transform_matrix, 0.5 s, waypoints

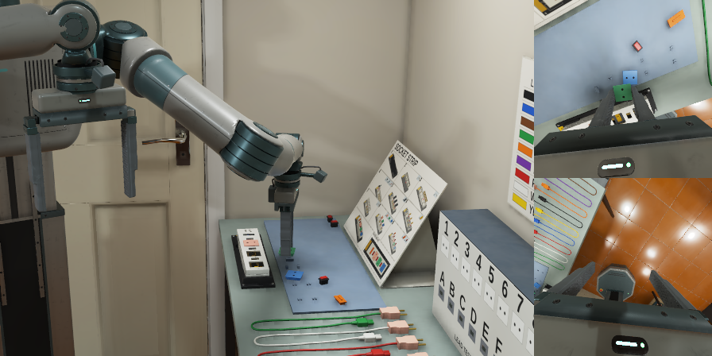R 626 -15 434, 0 0 -100, 0 -100 0, 128. L 214 598 76, 1 1 -100, 79 -61 0, 39. Base. Camera 1716 -318 803, -83 47 -30, 49 87 1
right matrix: 1.000 0.000 -0.002 0.626 0.000 -1.000 -0.001 -0.015 -0.002 0.001 -1.000 0.434; gripper: 0.128
left matrix: 0.609 0.793 0.006 0.214 0.793 -0.609 0.005 0.598 0.008 0.002 -1.000 0.076; gripper: 0.039
base: 0.000 0.000 0.000

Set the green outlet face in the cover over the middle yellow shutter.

right matrix: 1.000 0.000 -0.001 0.626 0.000 -1.000 0.000 -0.014 -0.001 0.000 -1.000 0.434
left matrix: 0.395 0.918 -0.004 0.139 0.918 -0.395 -0.002 0.546 -0.003 -0.003 -1.000 0.066; gripper: 0.033
base: 0.000 0.000 0.001
